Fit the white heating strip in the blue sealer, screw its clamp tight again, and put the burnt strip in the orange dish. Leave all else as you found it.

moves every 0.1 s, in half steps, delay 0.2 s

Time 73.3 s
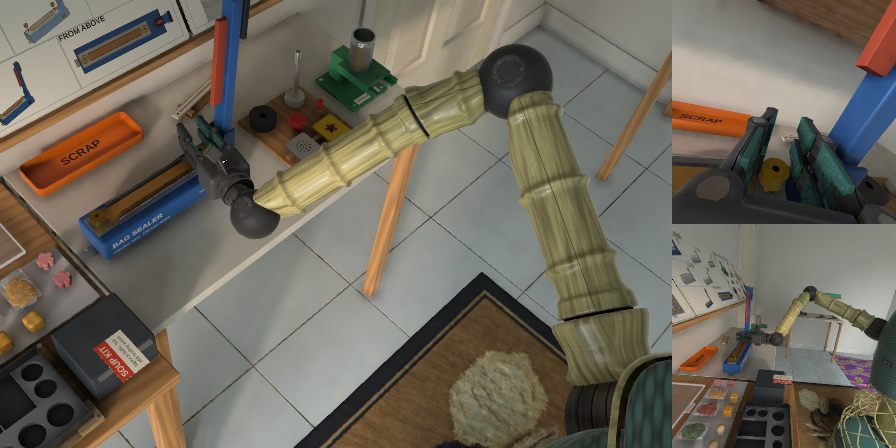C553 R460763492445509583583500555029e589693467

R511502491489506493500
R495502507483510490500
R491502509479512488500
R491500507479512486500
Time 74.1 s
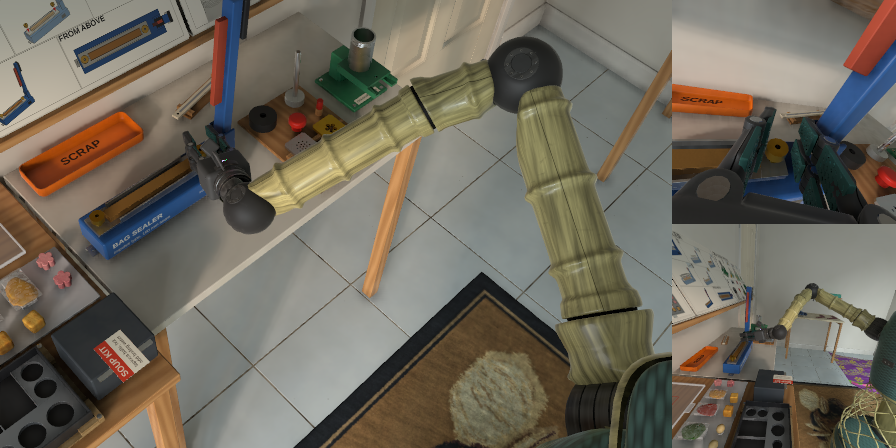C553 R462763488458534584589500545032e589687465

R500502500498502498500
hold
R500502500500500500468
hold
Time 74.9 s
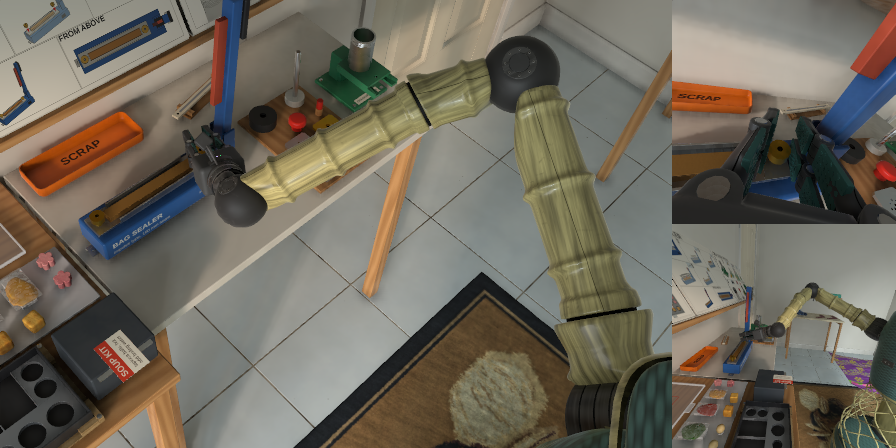C553 R462763488460537584590500543024e588687465

R500500500500492500500
R500498500500476500500
R500498498500464500500
R502496498500460498500
R502494496500460498500
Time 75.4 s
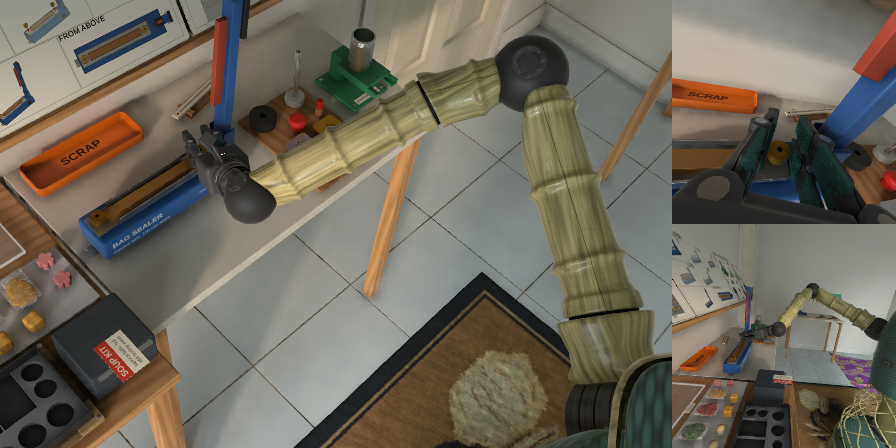C553 R461763489451537579585501553024e592687466

R504492496500460498500
R504492496502468498500
R503492494
hold
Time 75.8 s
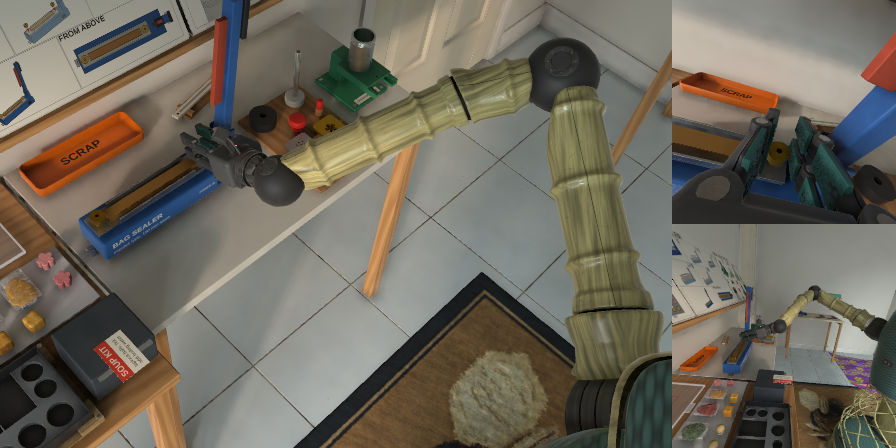C553 R461762489430537561566500576023e609691471

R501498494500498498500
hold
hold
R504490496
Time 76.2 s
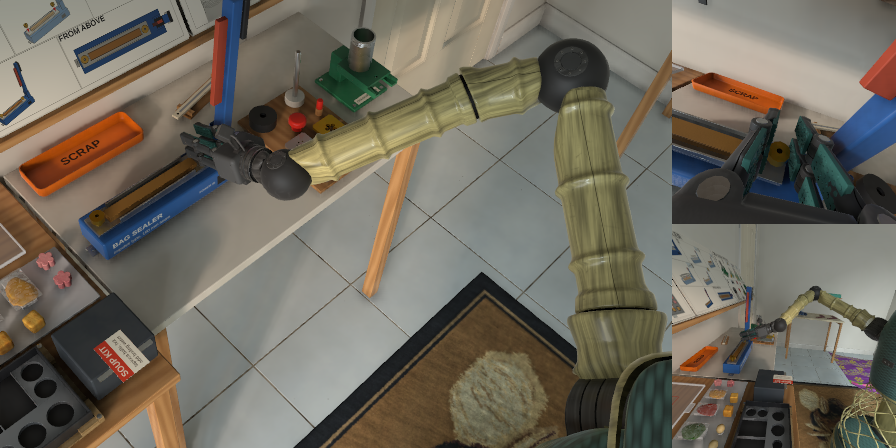C553 R461762489428537559564500577023e610691471

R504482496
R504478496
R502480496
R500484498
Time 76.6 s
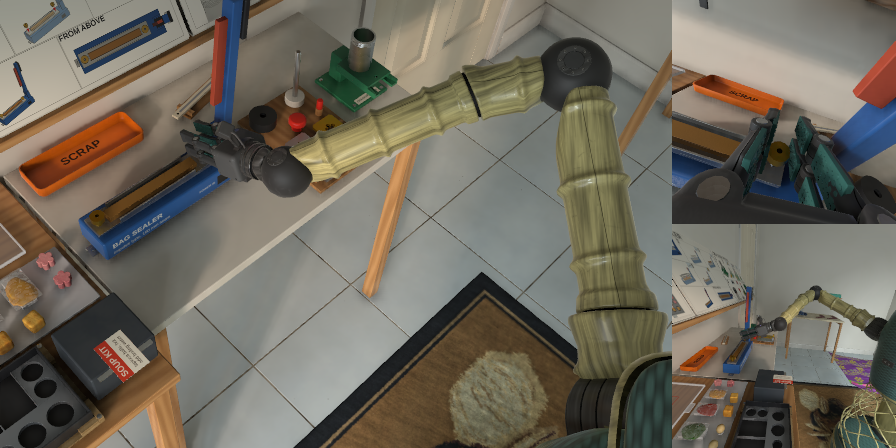C553 R462759488428537559564500577024e611690470

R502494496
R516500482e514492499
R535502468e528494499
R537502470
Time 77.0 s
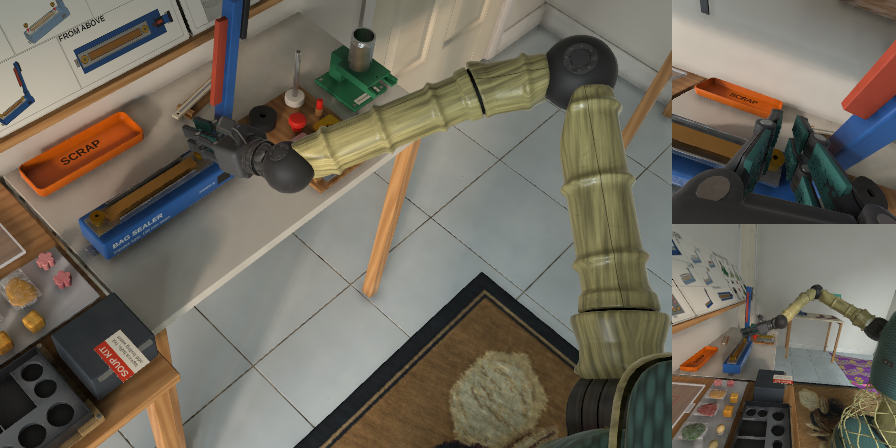C553 R462757488429538559564500577006e612688470

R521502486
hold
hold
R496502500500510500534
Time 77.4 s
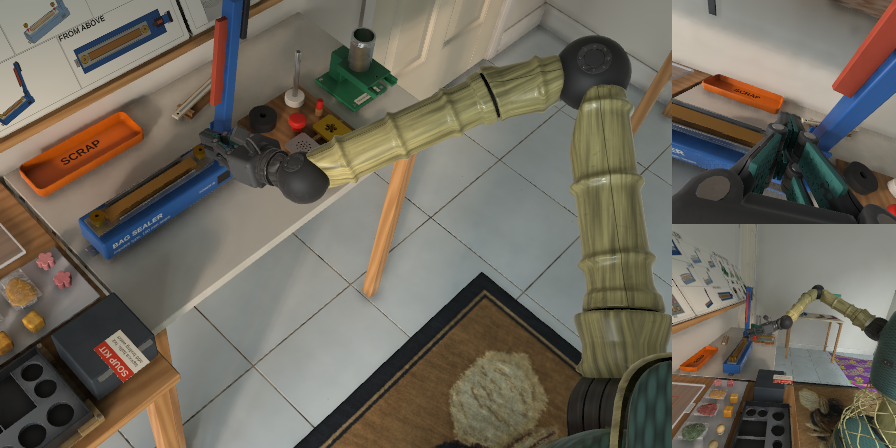C553 R468757483428538559564500577000e617688470

R492504503500520500500
R484506506500528500500
R483506510500534500500
R483504510500538500500
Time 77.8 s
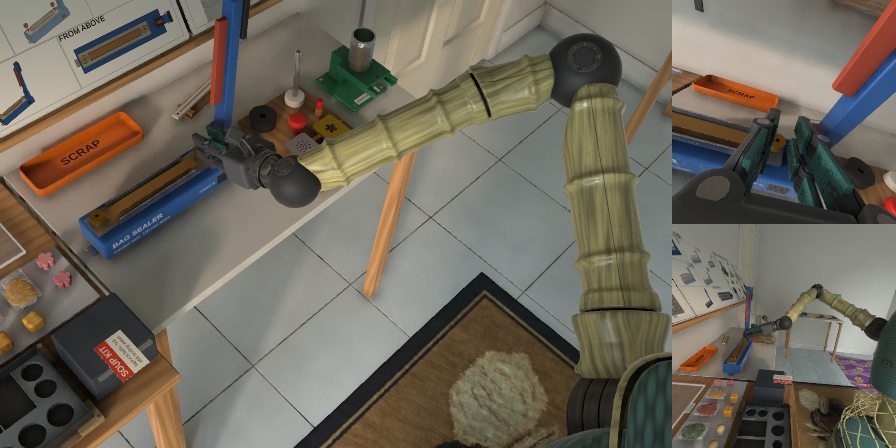C553 R467758484434538565571500571033e613687470

R483506508502536500500
R486504505502530500500
R490508505500524500500
R493520509500514500497
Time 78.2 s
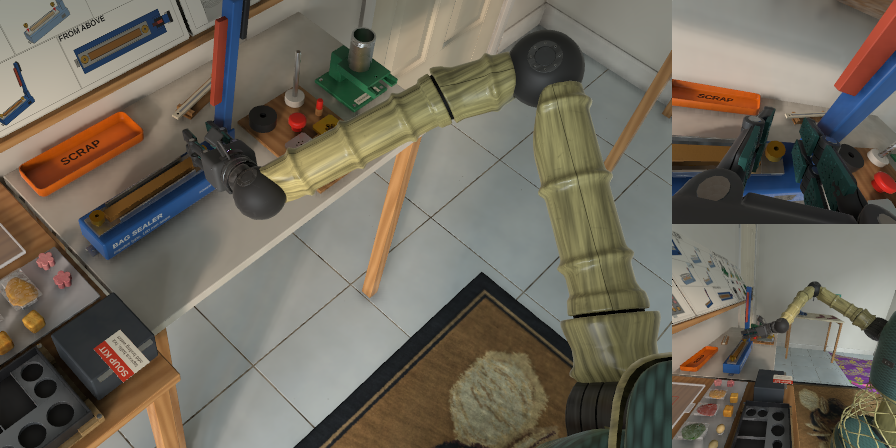C553 R463759486455537581587500549034e593684465

R491532511
R495526511
hold
hold
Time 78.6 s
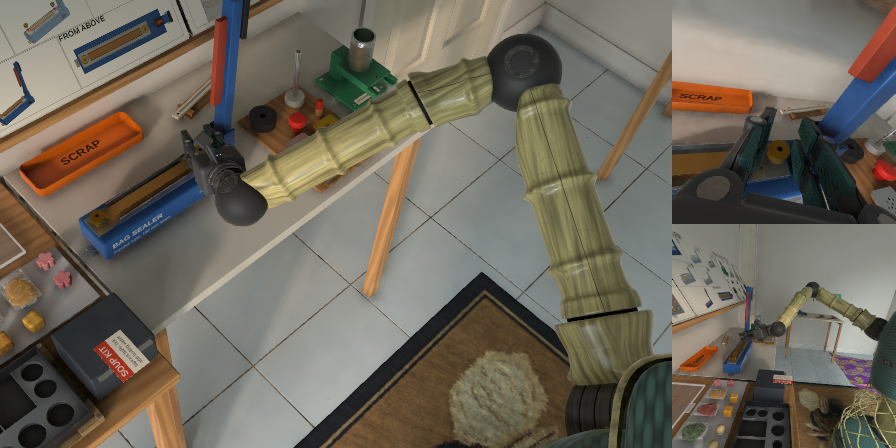C553 R462763488460538584590500543031e588685464

R502500496500500500469
hold
hold
hold
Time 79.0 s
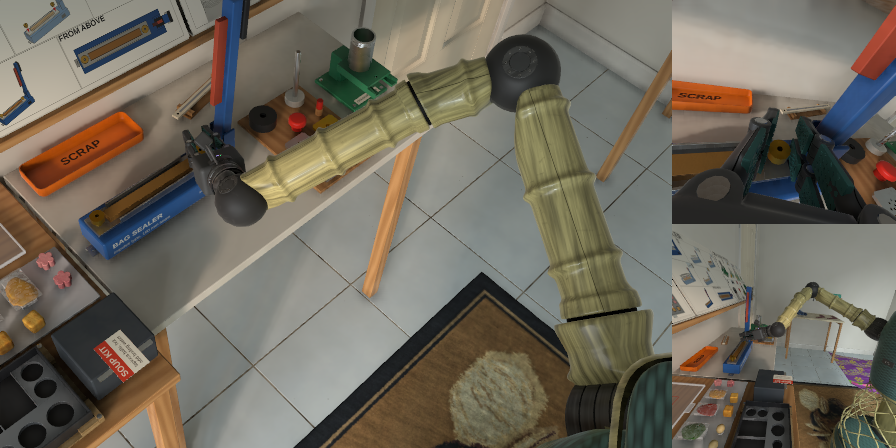C553 R462763488460538584590500543024e587686464

R500502498500496500500
R498502500500484500500
R500500500500470500500
R500498498500460500500
R502498498500456498500
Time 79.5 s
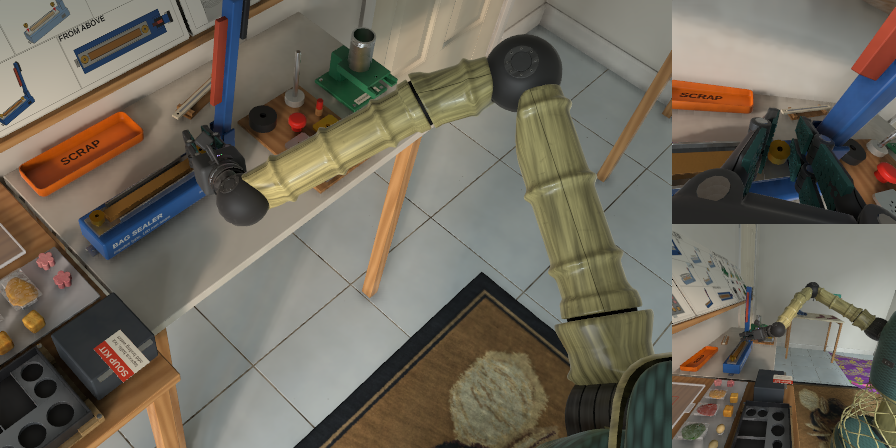C553 R462763489455537581587500549024e593687466

R502496496500456498500
R503494494500462498500
R504492496502476498500
hold
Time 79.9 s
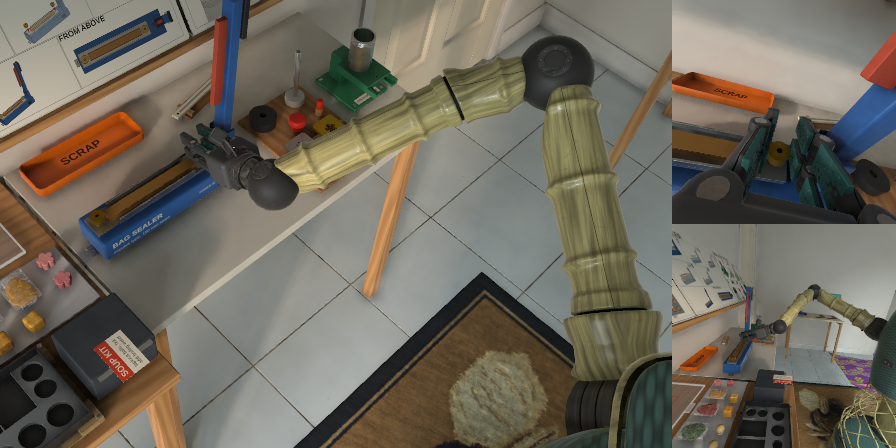C553 R461763489433538564569501573024e608690470

R504494496502498500500
hold
hold
R500500498
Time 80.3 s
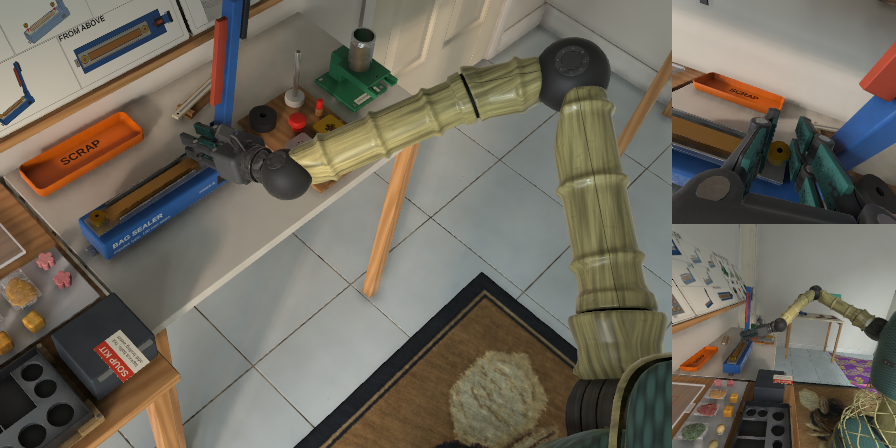C553 R461762488428537559563500577024e610691471

R500498498
R500492498
R500488500
R500482500
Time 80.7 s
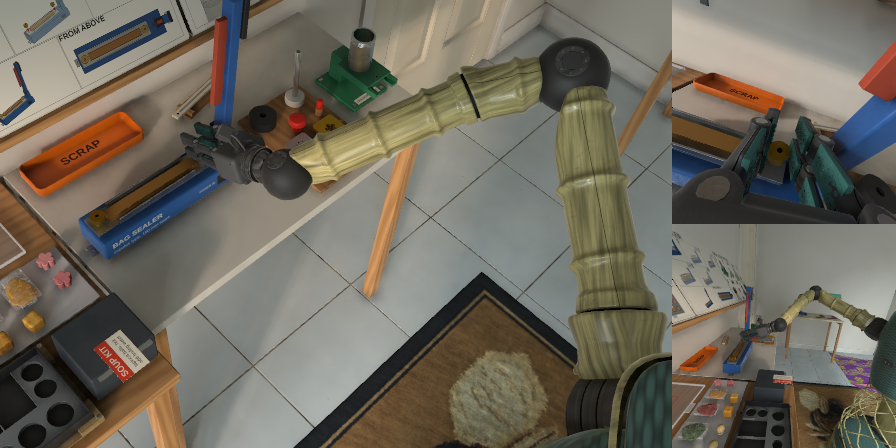C553 R461762488428537559563500577024e610690470

R500482500
R500488498
R502494496
R516498482
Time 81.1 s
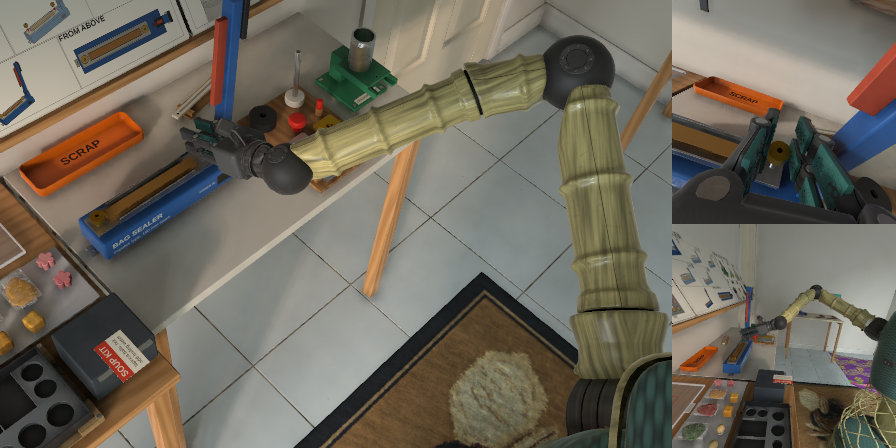C553 R461758489428537559563500577024e611688470

R537500466500500500505
R555502462
R563504468e559502502
R567508485
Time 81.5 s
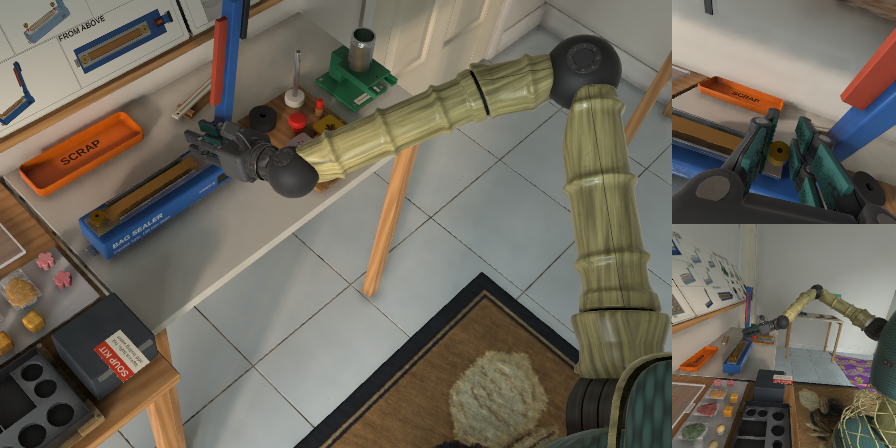C553 R467757484428537559563500577024e618689470

R571510503
R572514519
R571518527
R565522528
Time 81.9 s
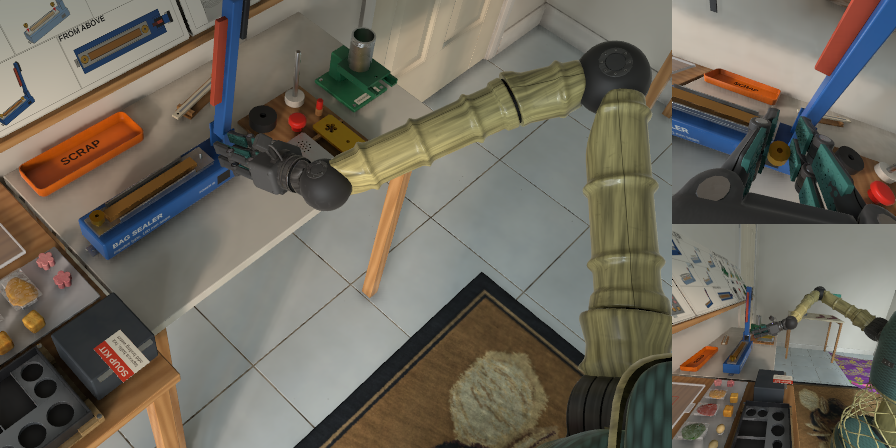C553 R481759482428537559563500577024e634694472

R559534524
R540556518
R523578510
R508574503
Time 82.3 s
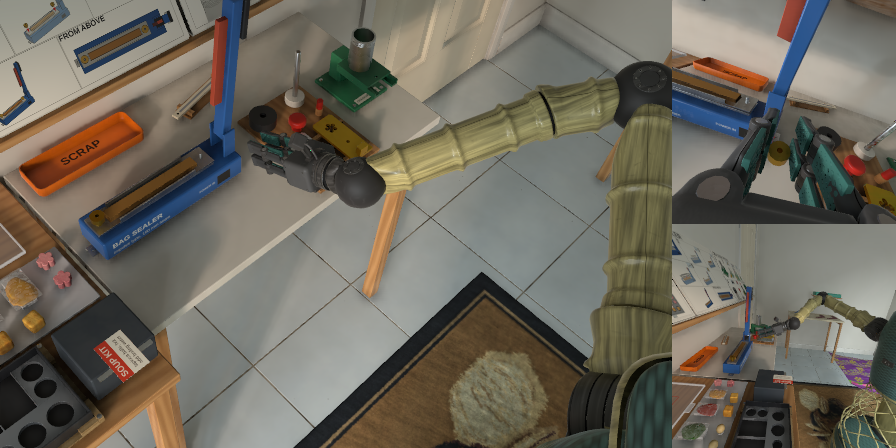C553 R495765488428537559563500577024e648704473

R502556500
R500536498
R500524498500500500510
R500514500
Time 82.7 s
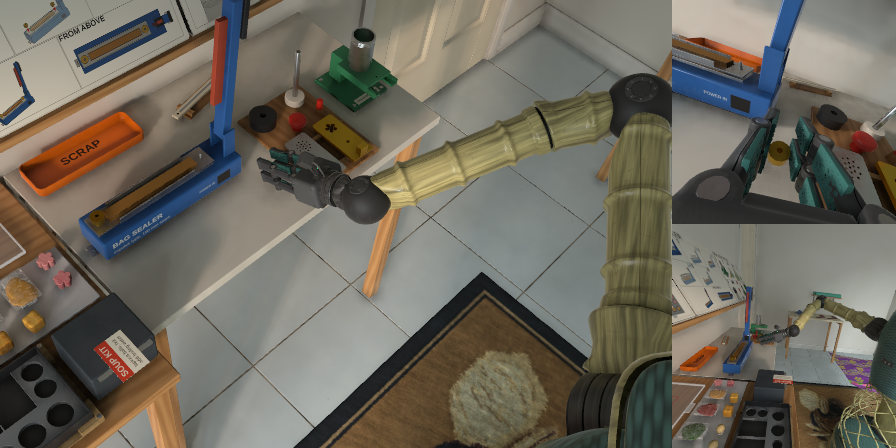C553 R497778489428537559563500577024e645709474

hold
hold
R500500498
hold
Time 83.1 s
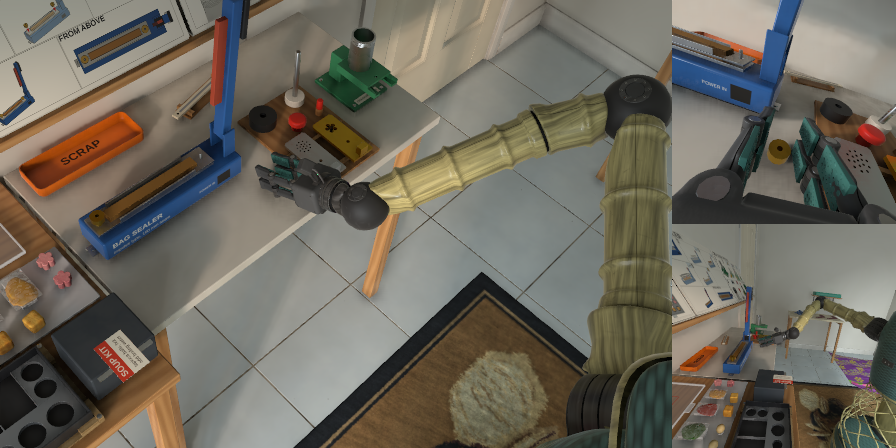C553 R497781489428537559563500577034e645709474

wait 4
R502502500
hold
hold
hold
R505480493
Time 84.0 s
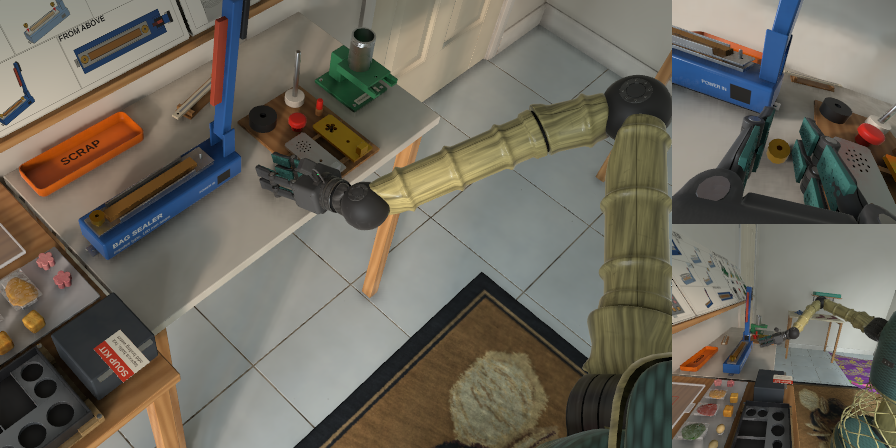C553 R497781489428537559564500577034e645710474

R513458487
R514436482
R506428481502498502506
R479432470502494504500
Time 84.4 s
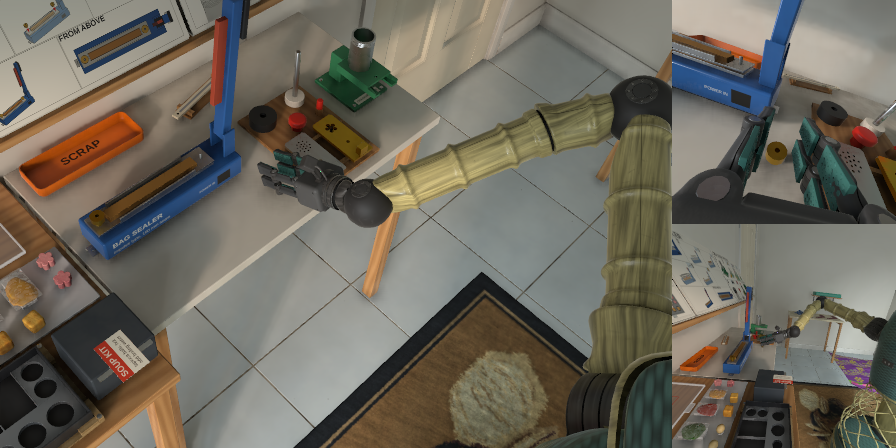C553 R499775487428537559563500577034e651709473

R449444457503490506500
R425468449505488508500
R412488446505486510500
R410500445505484510500
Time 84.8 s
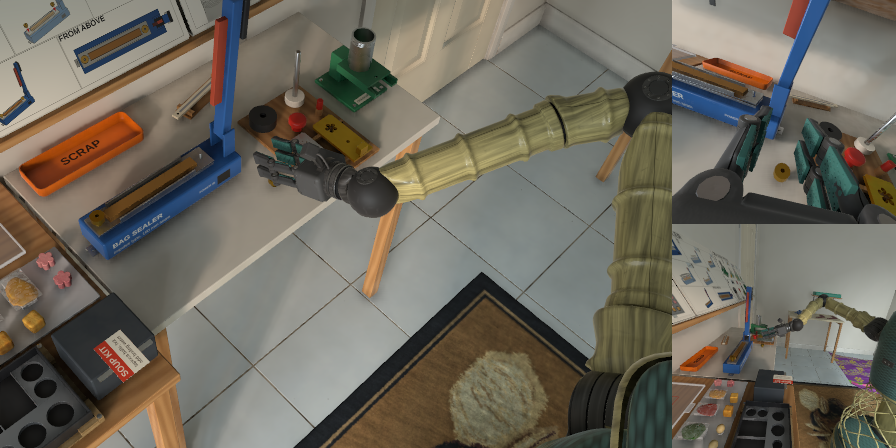C553 R495762481425535556560501580040e649704472

R412502444505484510500e408476501
R410500445505484512500
R408498443505484512500
R412502446505484510500
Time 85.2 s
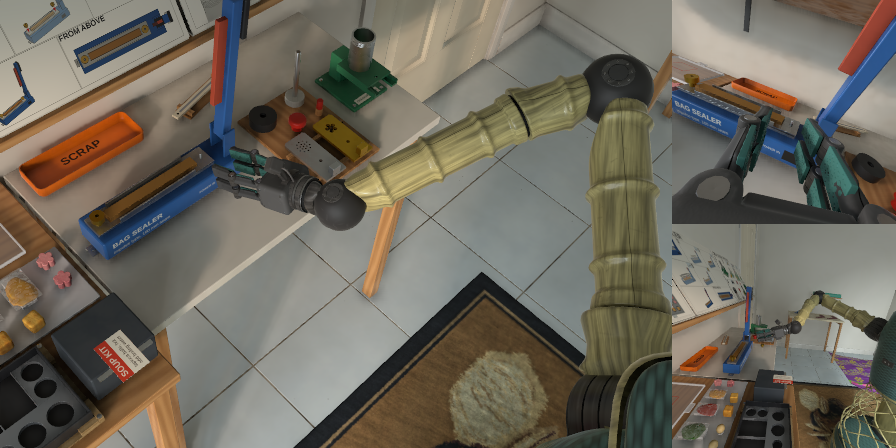C553 R473760469417526548550501586040e624697473

R412502446505484510500
R410500445505484510500
R412500444505484510500
R412500444505484512500e416508486
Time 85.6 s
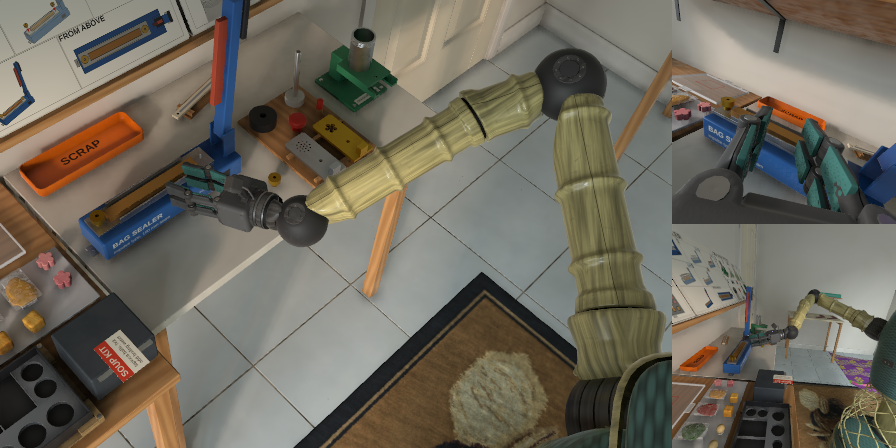C553 R454760457410518539540501591040e605698473

R415504450505486512500
R422512464505490508500
R432520483502492504500
R448522499
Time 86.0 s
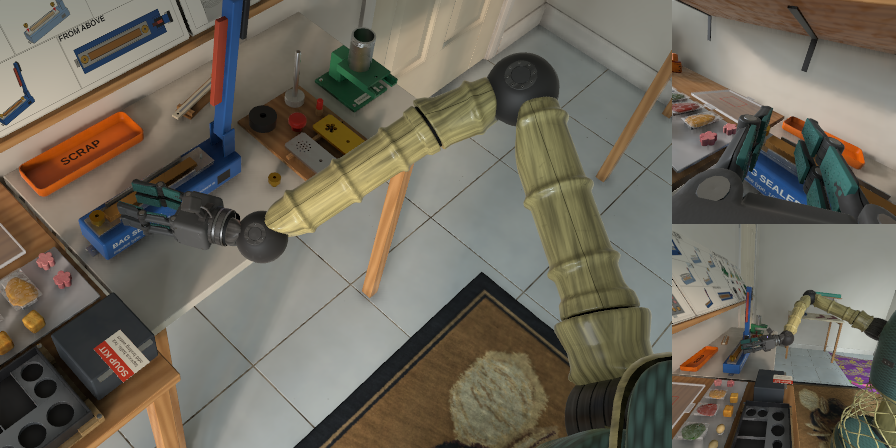C553 R437760448406511531532501595040e591700470

R465518508
R482512506502500502500
hold
R500502502500500500500
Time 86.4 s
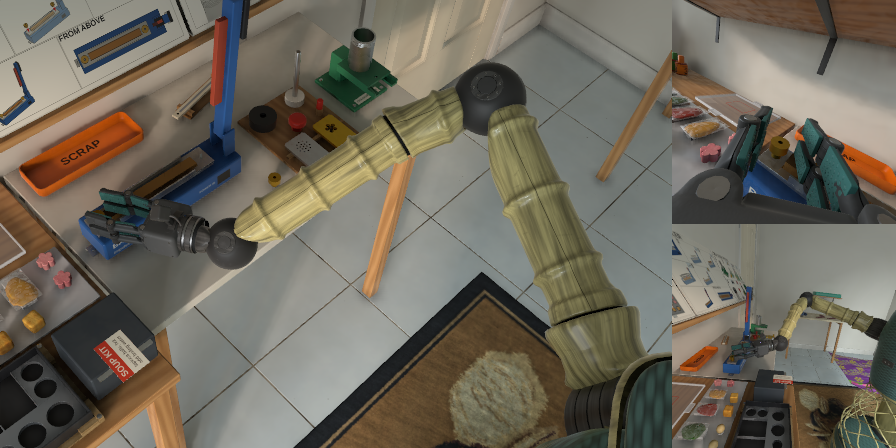C553 R425764446404509528528500596040e580705468

hold
R500500498500500500488
R497500492
R489498489
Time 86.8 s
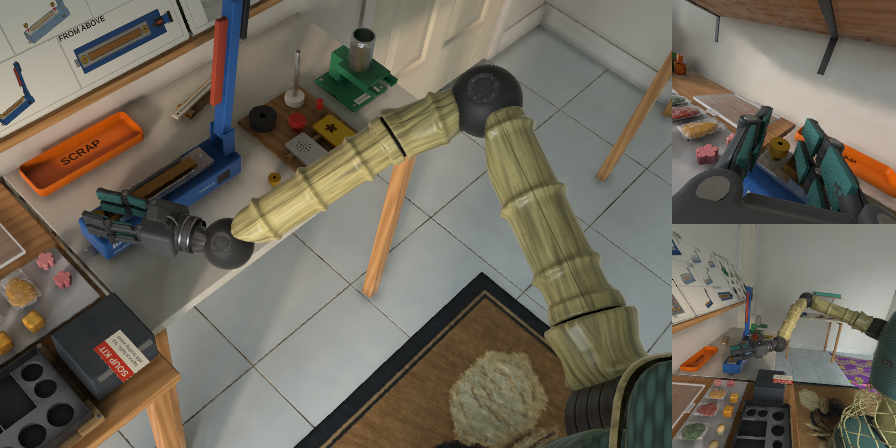C553 R425764446404509528528500596040e580705468

R458500500
R429500513
R446500522
R488500523
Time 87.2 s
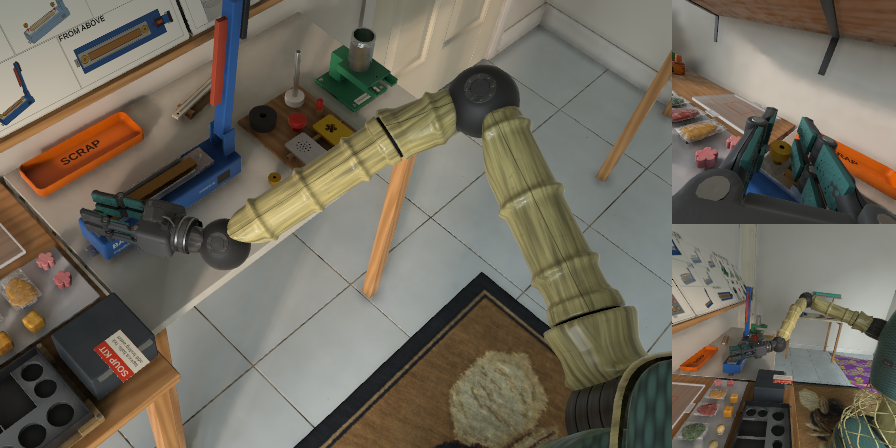C553 R420763447405509529529500596029e574705466

R543500510
R571502489e556486518
R554502478
R512502475
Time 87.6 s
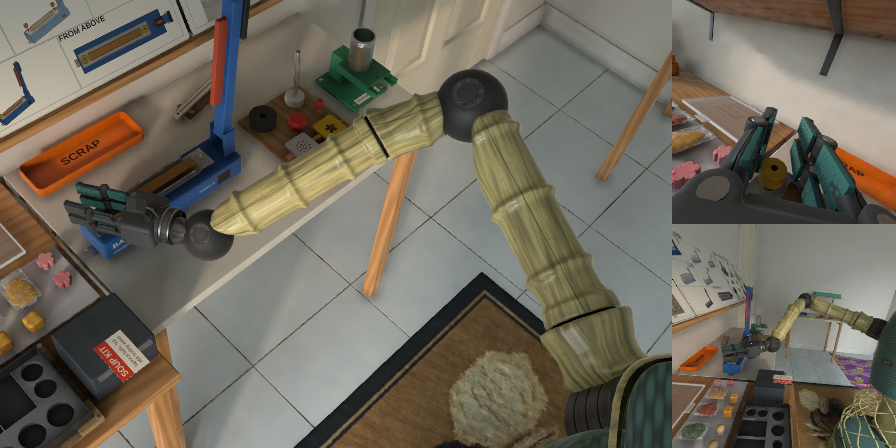C553 R420763448404509528528500596029e578706468

R461504492
R429502511
R446502522
R488502523
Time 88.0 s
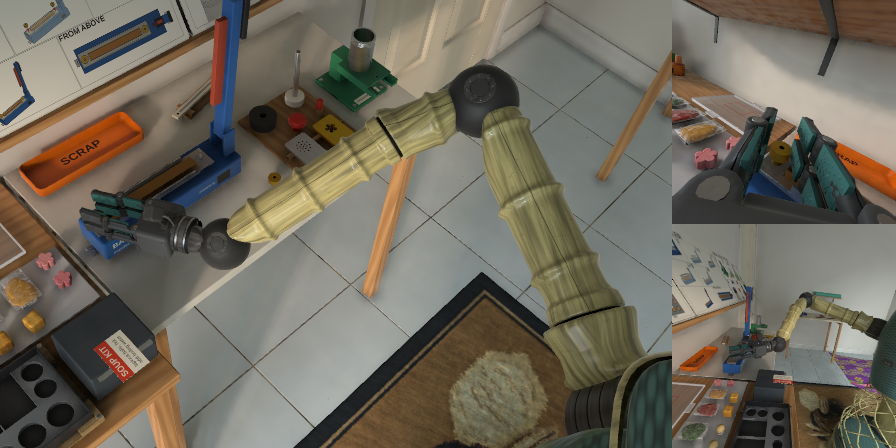C553 R420763447405509529529500596029e574705466

R543500510
R571500487
R556500478
R512502477
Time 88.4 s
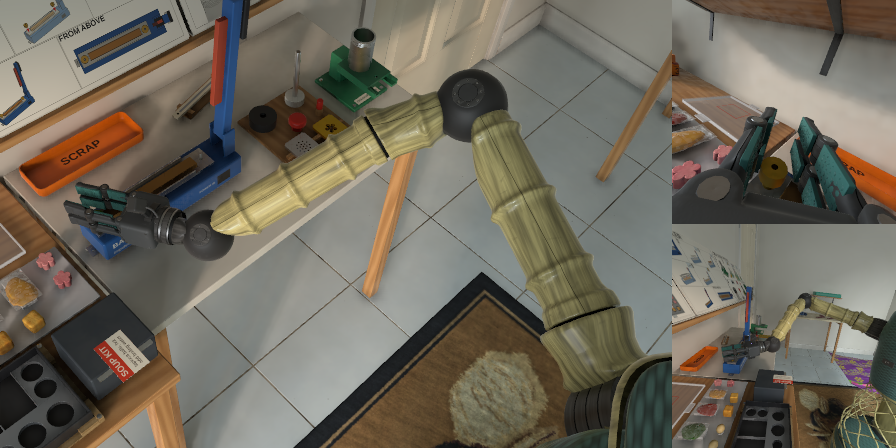C553 R418764449404509528528500596030e575706467

R459502490e462488482
R429502509e443494476
R446502522
R488502523
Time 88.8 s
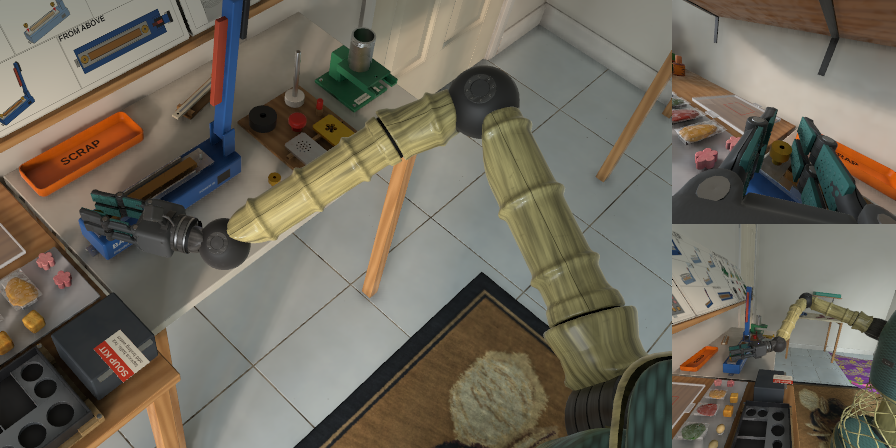C553 R420763447405509529529500596029e574705466

R541500508
R571500487
R556500478
R514500477
